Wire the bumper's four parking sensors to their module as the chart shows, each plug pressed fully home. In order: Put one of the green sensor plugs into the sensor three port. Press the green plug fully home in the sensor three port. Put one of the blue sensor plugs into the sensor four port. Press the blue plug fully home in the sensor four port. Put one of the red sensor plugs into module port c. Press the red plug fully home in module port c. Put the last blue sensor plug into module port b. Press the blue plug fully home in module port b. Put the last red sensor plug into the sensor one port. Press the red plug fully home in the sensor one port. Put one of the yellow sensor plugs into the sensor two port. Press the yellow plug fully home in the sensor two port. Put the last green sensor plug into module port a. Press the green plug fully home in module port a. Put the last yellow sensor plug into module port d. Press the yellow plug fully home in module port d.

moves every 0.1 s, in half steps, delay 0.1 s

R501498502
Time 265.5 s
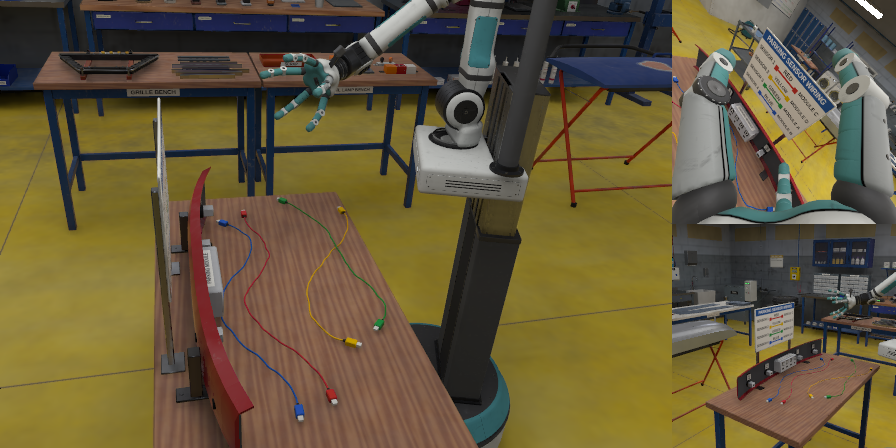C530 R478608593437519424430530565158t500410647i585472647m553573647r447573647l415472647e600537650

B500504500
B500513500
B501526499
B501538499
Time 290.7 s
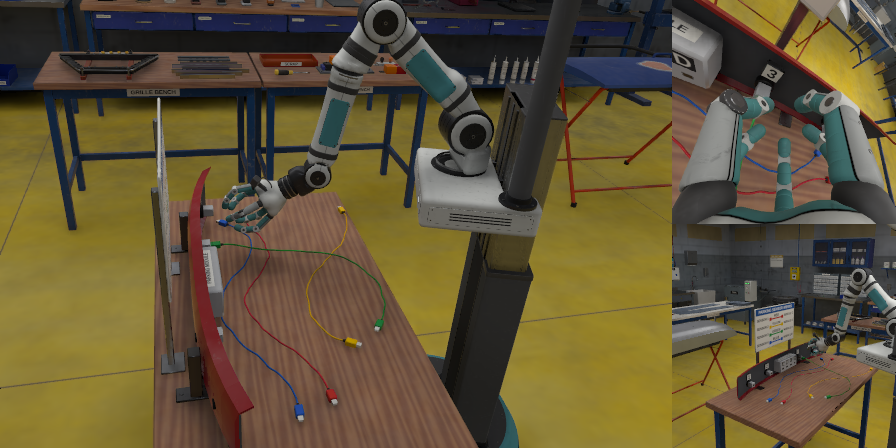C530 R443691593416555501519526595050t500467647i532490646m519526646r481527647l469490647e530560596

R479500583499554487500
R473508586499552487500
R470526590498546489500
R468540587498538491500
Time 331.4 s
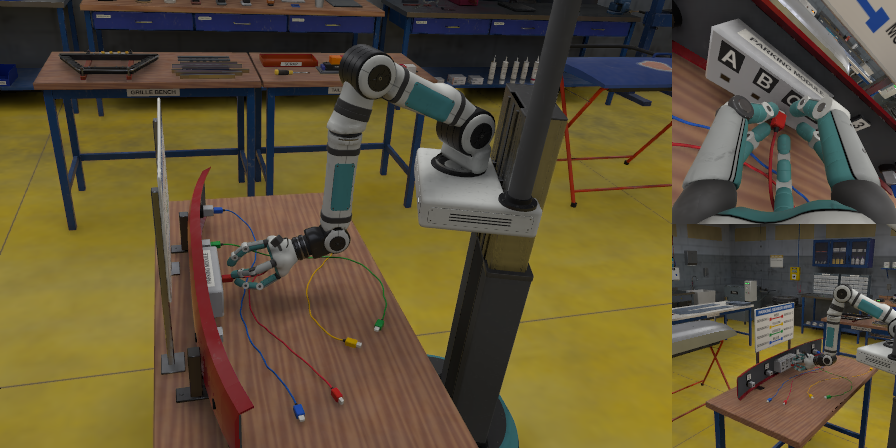C530 R451705544408531477486529595033t500476647i523492647m514519647r485521647l476492647e521584566

R502504502r503495500
R502502502t500503498i494502497m496495497r504495497l506502497
R502502500t500501500i499500500m499499500r502498500l502501500
R500502500i501500500
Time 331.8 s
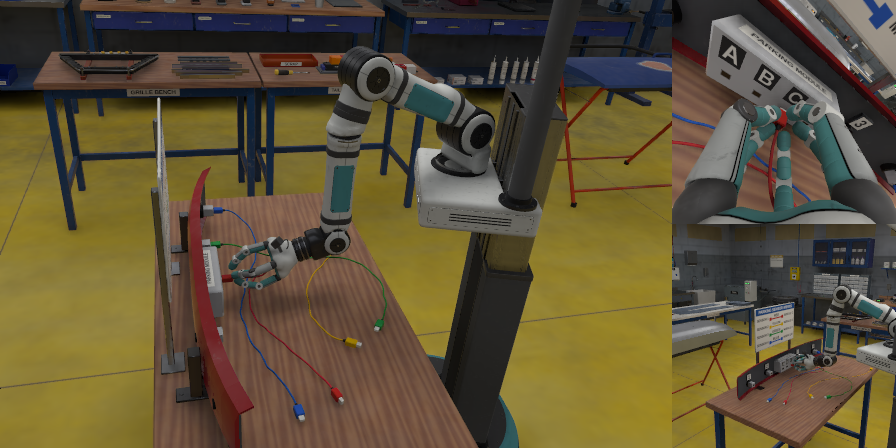C530 R451706544408531477486529595021t500481646i517495646m511514646r489515646l482494646e520585565

R494500499l499500501
R490498500i501500500
R486494499
R482492498
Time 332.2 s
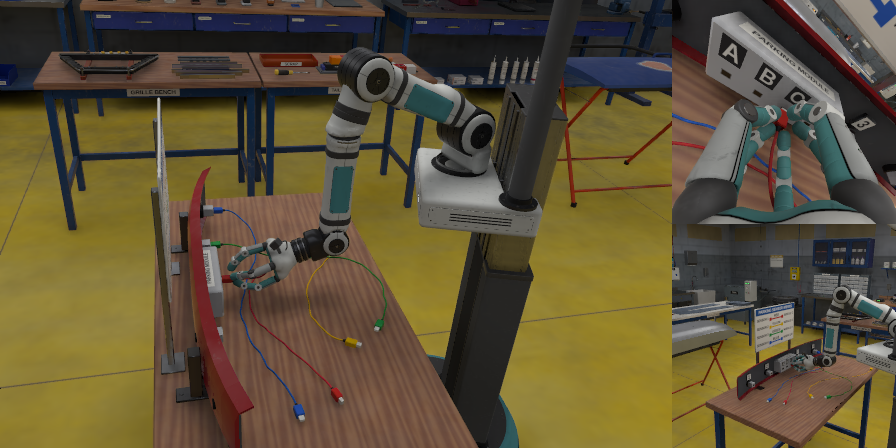C530 R450707544408532477486529595023t500481647i518494647m511515647r487516647l480495647e520586565

R477490495l502499499
R473492494r502498499
R473494494
R471492493
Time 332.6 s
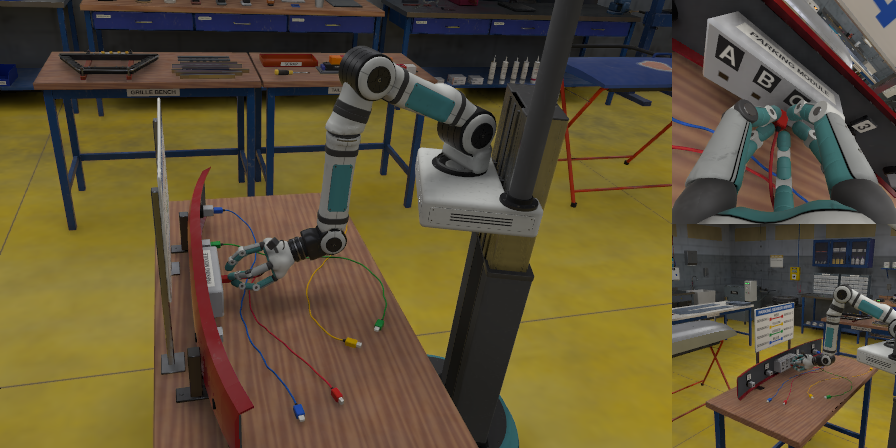C530 R449706544408533477486529595023t500481647i518494647m511515647r488516646l481494646e520585566

R467490493l502500500
R467490493
R467490493r502498501l503500501
hold
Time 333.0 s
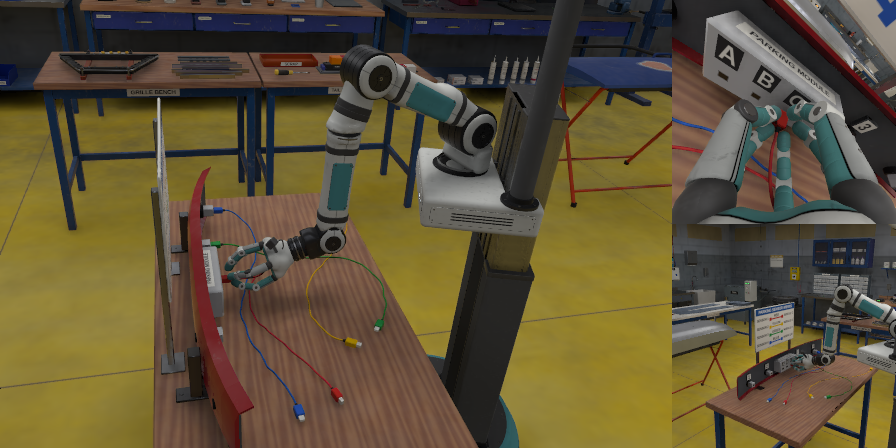C530 R449706543409534477487529595023t500481647i518494647m511515647r488516646l480494646e520585566

Rr503498501l504500501
R469492493
R477492495
R488492499
R498492502
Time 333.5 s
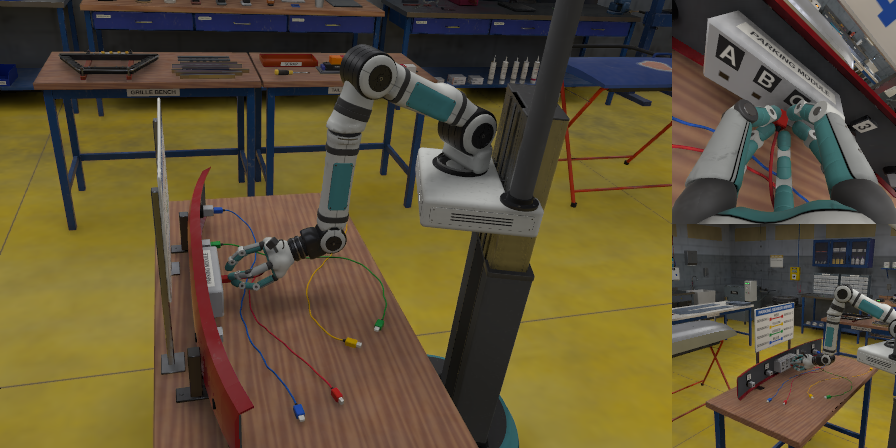C530 R449706543409534477487529595023t500481647i518494647m511515647r488516647l481494647e520585566

R505492503t500499500i501499500m501501500l502500500
R516486503500500500500t500495500i505498500m503504499r499502499l498498499
R524476503502500492500t500492500i508497500m505507500r496507499l493497499
R527466500503500486500t500490500i510497500m506509500r492510500l488497500
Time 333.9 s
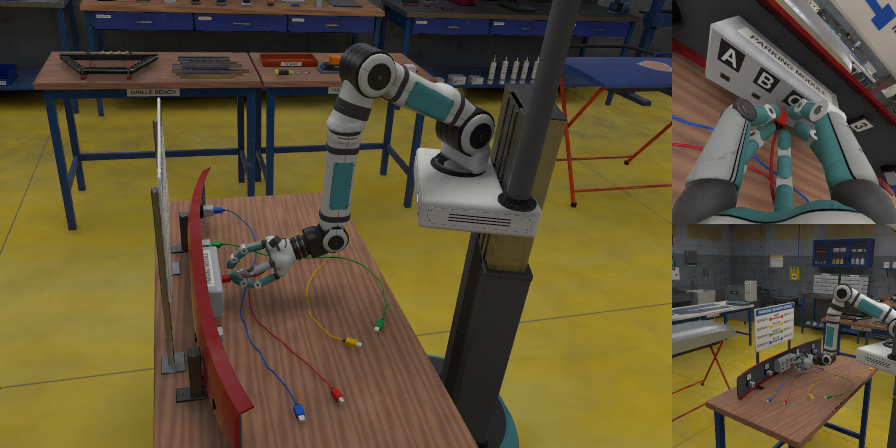C530 R451705544409534477487529595026t500478647i521493646m513517646r489516647l482493647e521584566

R522460495503500484500t500491500i509497500m506508500r492510500l488497500
R519456488504496482500t500494500l492498500
R521456478506490483500i504499500r497503500
R531460462505476485500
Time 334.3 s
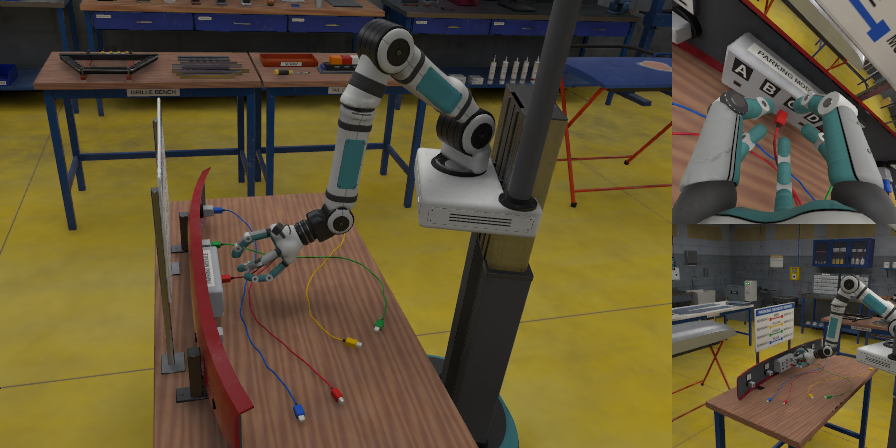C530 R456697541414545476488528595048t500468647i530490646m519526646r481526646l470490646e529571568

R542466448505464487500
R547474439504456491500
R547484435503452495500
R544490430501450494500
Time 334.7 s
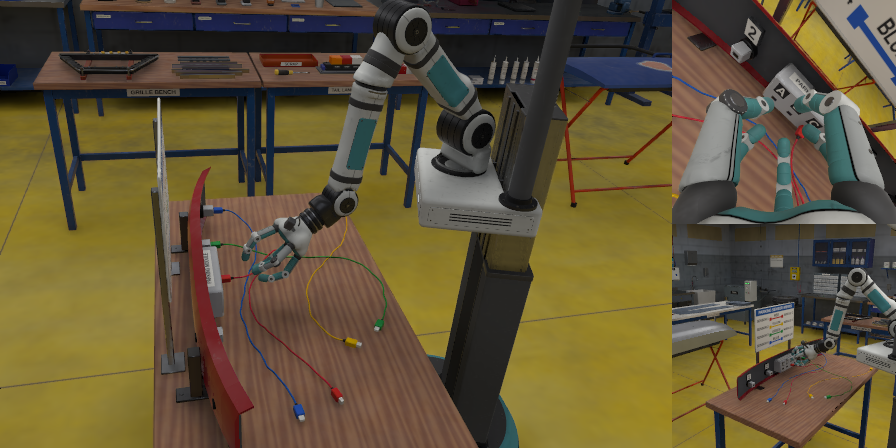C530 R465691529427553457465525590049t500467647i531490646m519526646r481526647l469490647e537561573

R542492430501450494500
R541492427503450497500
R539496427503448497500
R537500424505448495500
